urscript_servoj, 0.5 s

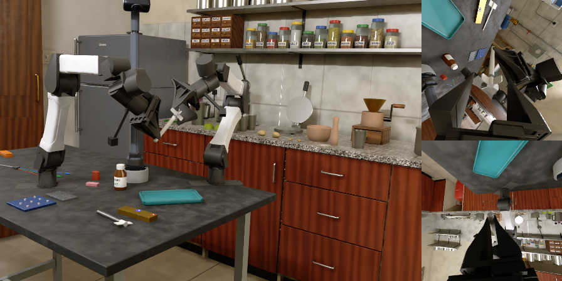R joints 42 17 74 70 39 -78, 287 50 212, -37 72 -59, -81 -56 -17, 11. L joints 36 -47 119 52 61 -84, 229 124 275, 30 -81 -49, 55 -28 79, 70. Camera 1540 -62 412, -96 22 -16, 21 98 4
servoj([0.7381, 0.2886, 1.2878, 1.2212, 0.6749, -1.3572]) # right
rq_move(219) # right
servoj([0.6256, -0.8227, 2.0828, 0.9107, 1.0683, -1.4586]) # left
rq_move(17) # left

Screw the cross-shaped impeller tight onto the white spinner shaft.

rq_move(236) # right
servoj([0.6922, -0.9564, 2.2277, 0.6222, 1.2882, -0.3960]) # left
rq_move(18) # left
